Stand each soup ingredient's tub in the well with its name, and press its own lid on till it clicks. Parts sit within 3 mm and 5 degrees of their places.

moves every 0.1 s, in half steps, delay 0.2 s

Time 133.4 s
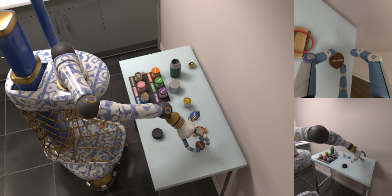C553 R538830437568567471497463407047t500468646i527515645m472517647e423758440

R433484601502452502500e441462487
R434494599500450502500
R436502595500450500500
R439502591502450500500
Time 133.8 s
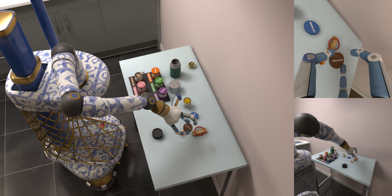C553 R524823457573568494527463411047t500468646i527515645m472517647e410748436

R441502589502448502500
R443500588502448502500
R443500588502450500500
R443500586502450500500
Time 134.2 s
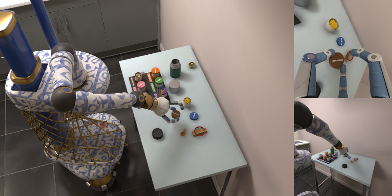C553 R513823474572567516552463423047t500468646i527515645m472517647e404739436

R443502586502450502500
R443502588500448502500
R443500588500450500500m501496499
R443500590500450500500
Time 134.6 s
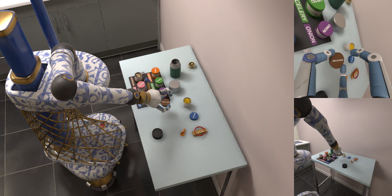C553 R500823493562567540575463446047t500468646i527515645m472517647e406728441

R440500595502450502500e548464538
R440500597502450502500
R437500601500450500500
R433500605500452500500
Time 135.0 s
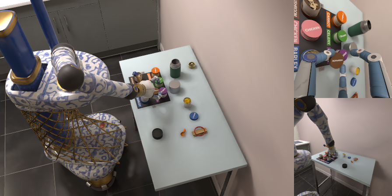C553 R486823514542567561591463479048t500468646i527515645m471516647e413721447

R432500609500454502500m503498499
R435504605500460502500
R447512584500472500500
R463518558502486500500
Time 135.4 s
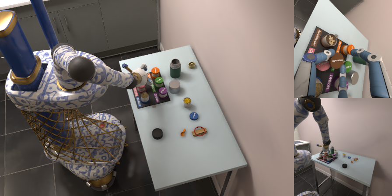C553 R471824536519568571593463510048t500468646i527515645m471516647e423718454

R480514528
R493504509500498500500
hold
hold
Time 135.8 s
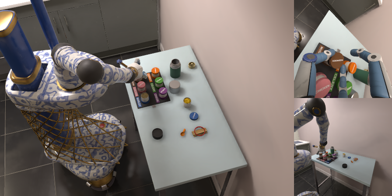C553 R464826547513567573591463518048t500468646i527515645m471517646e430723455

R493500493513500495500
R485500488523500491500
R487500488519500492500
R494504497
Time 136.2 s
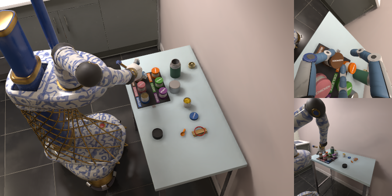C553 R463826546514563576590460517048t500468646i527515645m471517646e428725453

R500510502
R500512500
R500510498
R500510500
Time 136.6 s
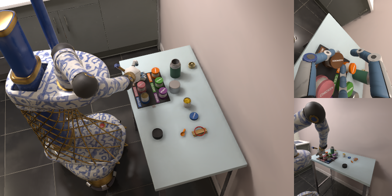C553 R462827545515558580589457514048t500468646i527515645m471517646e424733446

R500510500
R500508500
hold
hold
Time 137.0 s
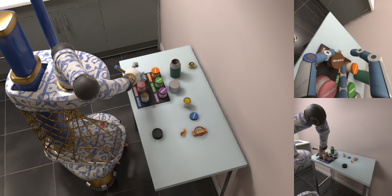C553 R462829545515558580589457514047t500468646i527515645m473518646e425735446

hold
R500492502
R500484502
R500478502
